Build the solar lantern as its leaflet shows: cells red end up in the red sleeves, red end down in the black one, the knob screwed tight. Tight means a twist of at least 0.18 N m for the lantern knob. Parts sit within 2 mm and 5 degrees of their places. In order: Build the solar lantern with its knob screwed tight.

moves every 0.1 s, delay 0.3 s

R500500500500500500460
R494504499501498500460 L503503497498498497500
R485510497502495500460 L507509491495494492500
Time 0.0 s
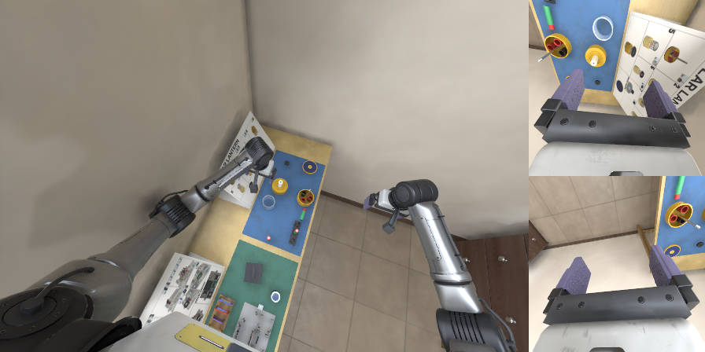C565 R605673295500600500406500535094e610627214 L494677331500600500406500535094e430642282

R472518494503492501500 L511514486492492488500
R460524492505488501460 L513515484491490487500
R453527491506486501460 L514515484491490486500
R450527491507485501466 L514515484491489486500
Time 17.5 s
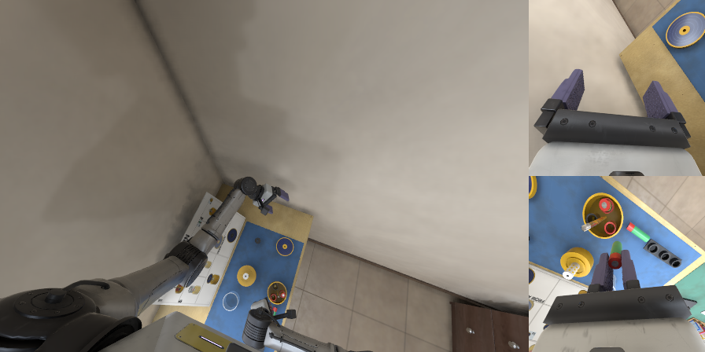C565 R504718212519598509538501408017e570655182 L517700309577559478437569465094e440655250

R500511499
hold
R499501500
hold
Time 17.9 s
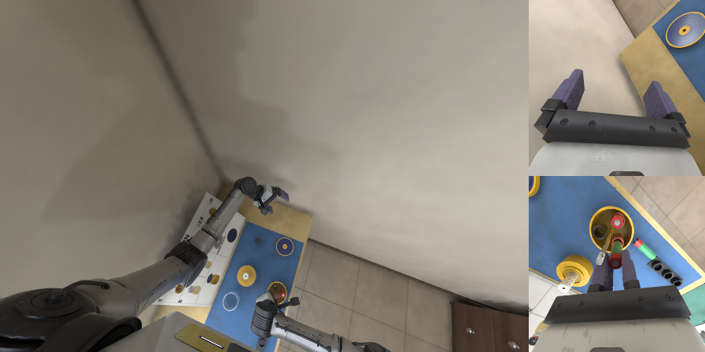C565 R508726216519598510547500412017e572654187 L516700309577559478437569465094e440655251

hold
hold
hold
R500504500
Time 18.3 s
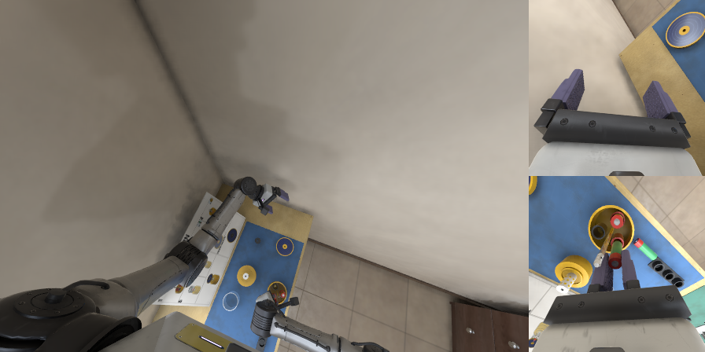C565 R508727216518598510547500412017e572654187 L516700309577559478437569465094e440655251

R500509500499500501500
R500513500
R500514501
R500516500
R500517500
R500515500e494502505
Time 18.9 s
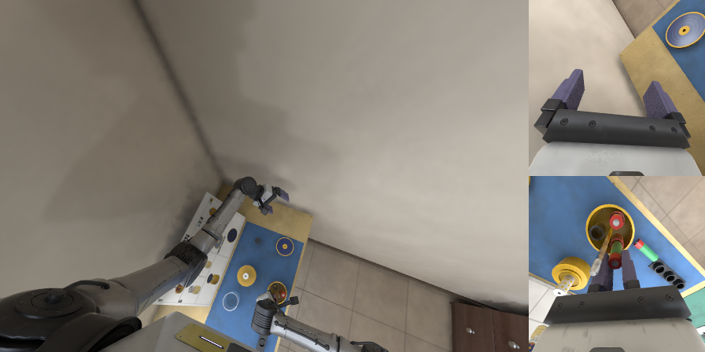C565 R508730216518598509547500412017e571654187 L516700309577559478437569465094e440655251

R500511500
R500506500
hold
hold
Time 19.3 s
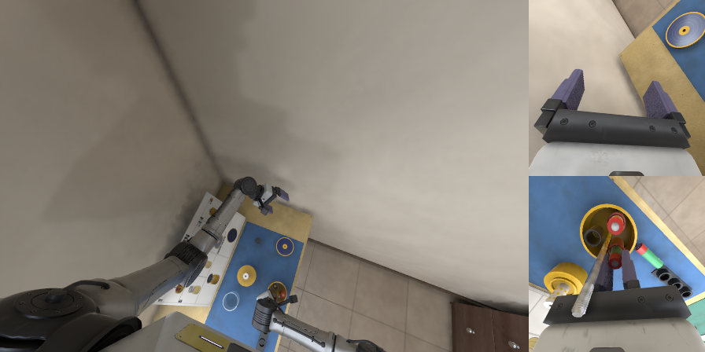C565 R508737216518598509547500412017e569655188 L516700309577559478437569465094e440655251

hold
hold
R499500499
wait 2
R499500499500500500514
R499499499500500500511
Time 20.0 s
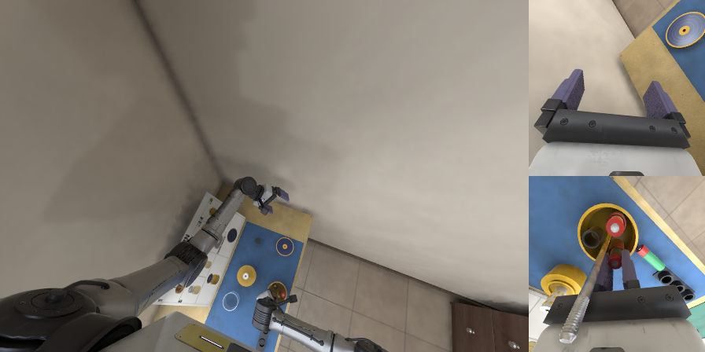C565 R507738216518598510547500412017e568655188 L516700309577559478437569465094e440655251

hold
hold
hold
hold
hold
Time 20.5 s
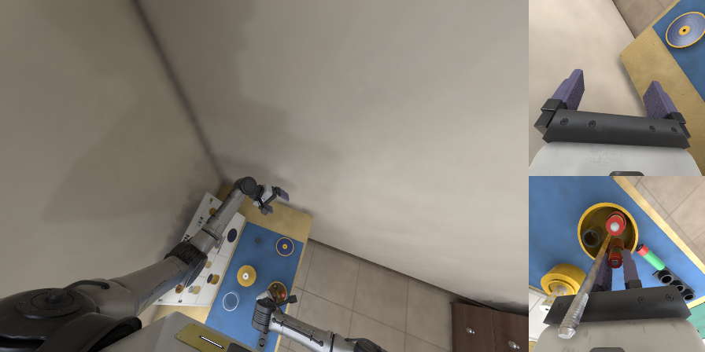C565 R507738215518598510547500412029e568655188 L516700309577559478437569465094e440655251

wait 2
R499491500
R497481498500499500503
R499477496499494501500
R501481494497488502500
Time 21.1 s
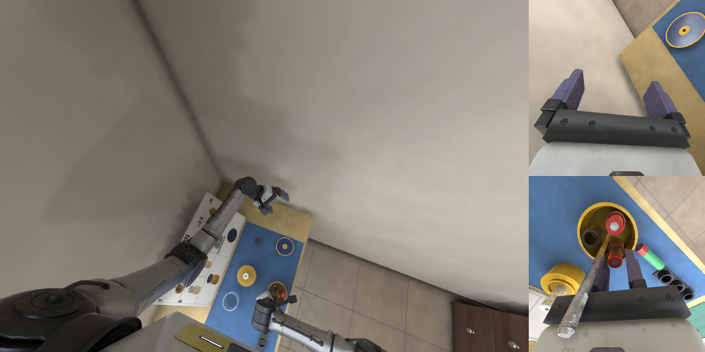C565 R507738215518598510547500412028e568655188 L516700309577559478437569465094e440655251

R502488490496484503500
R499494485496482503500
R496501482496481503500
R495506482496481503500
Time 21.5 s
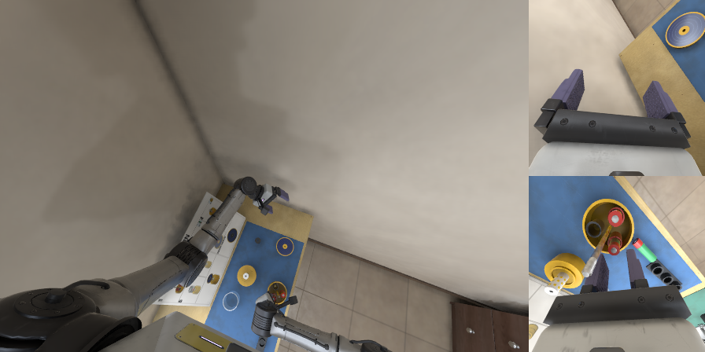C565 R507729214515598509556499417031e574653189 L517700309577559478437569465094e440655251

R497510485496482504500
R500513487496482504500
R505515492496481503500
R509514495496481503500
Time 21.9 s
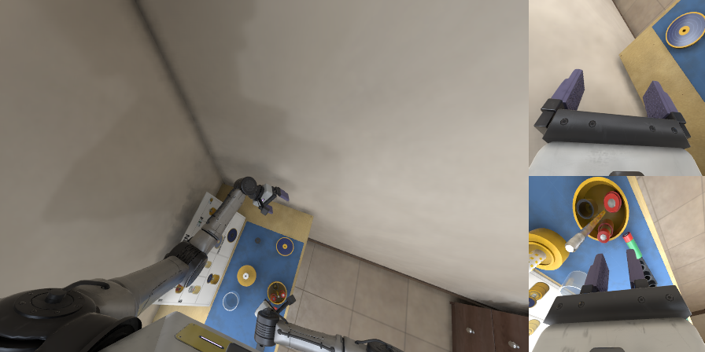C565 R505730206508599507577498436031e576652190 L516700309577559478437569465094e440655251

R511512500496483503500
R511509501496485503500
R506506501498491502500
R503503500499497501500
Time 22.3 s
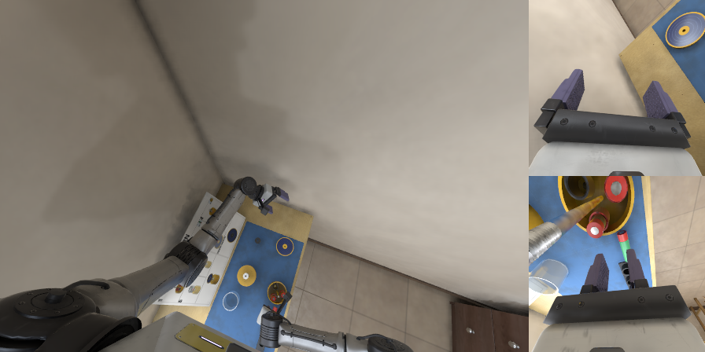C565 R507735203503600503590499456031e578651193 L516700309577559478437569465094e440655251

hold
hold
hold
hold
